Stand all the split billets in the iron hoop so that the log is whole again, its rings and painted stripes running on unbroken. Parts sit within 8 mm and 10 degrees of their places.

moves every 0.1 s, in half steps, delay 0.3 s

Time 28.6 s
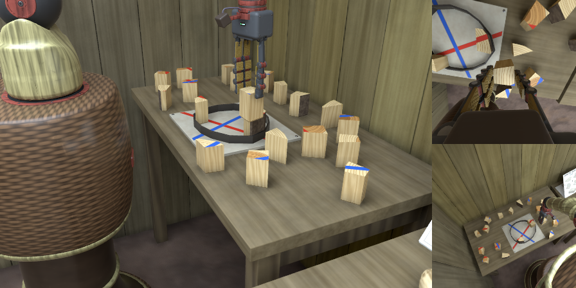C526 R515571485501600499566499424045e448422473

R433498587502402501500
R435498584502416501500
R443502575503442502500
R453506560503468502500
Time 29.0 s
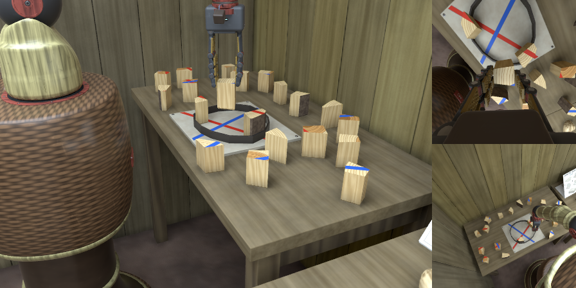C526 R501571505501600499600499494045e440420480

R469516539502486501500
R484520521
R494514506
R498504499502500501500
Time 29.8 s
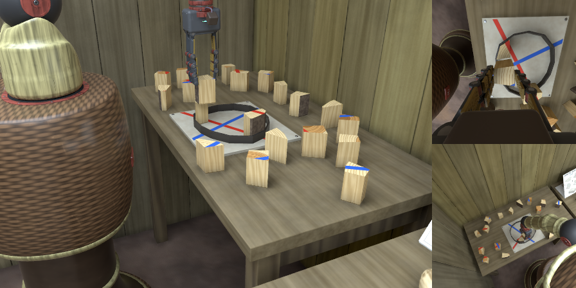C526 R488575524501600500592500540045e437421488

hold
R498496496
hold
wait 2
R499508497e516506513
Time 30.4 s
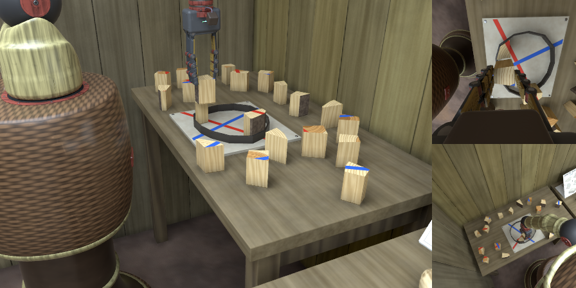C526 R488575524500600500592500540045e437421488

R499522497498498499500e523512520
R499540497e531522525
R498550499e536530529
R500544500e534530525
R500536500e529526522
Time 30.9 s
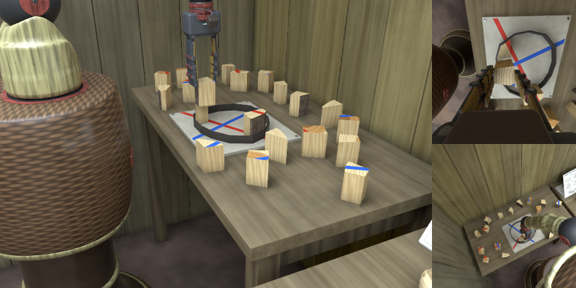C526 R488578524501600500591500541045e439422490

R497530498e524522518
R494526498
R494522498
R496518499
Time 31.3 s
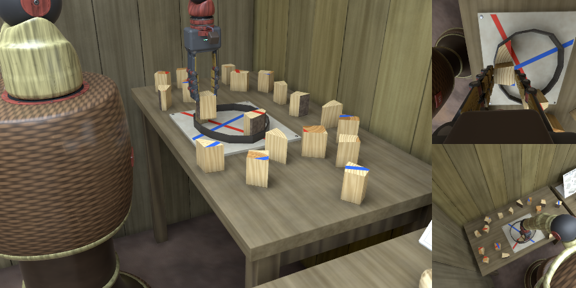C526 R488588524501600499591500541045e445427495

R498512499
R498506499
hold
R498500499
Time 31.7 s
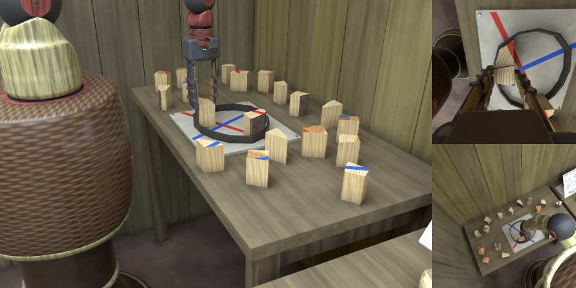C526 R487594524501600499591500541045e449431497

hold
hold
R498496499
hold
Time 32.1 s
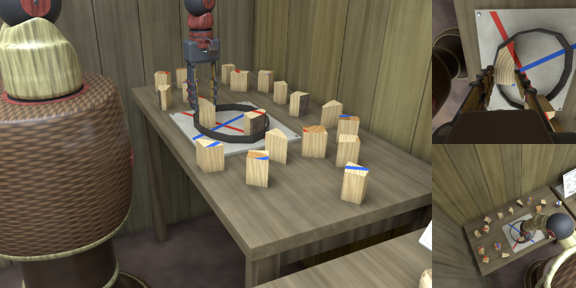C526 R487595525501600499591500541045e449431498

hold
hold
R499498497500500500510
R499498497500500500506
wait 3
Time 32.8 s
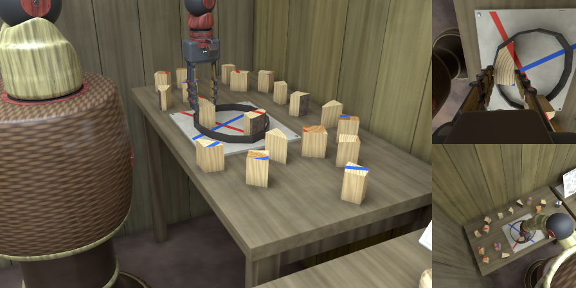C526 R487595525501600499591500541045e449431498

hold
R498494499
R498480499
R498458499
R518446505500504500500
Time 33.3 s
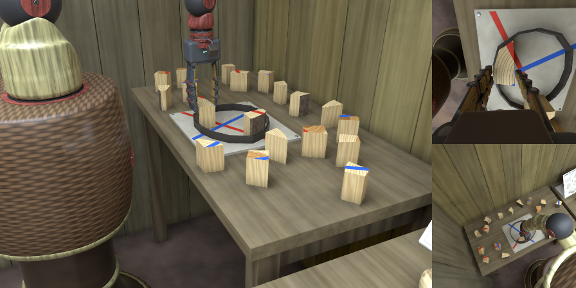C526 R487595525501600499591500541051e449431498

R549448513500510500497
R578466523500524500500
R599486532500540500500
R605498534500550500500
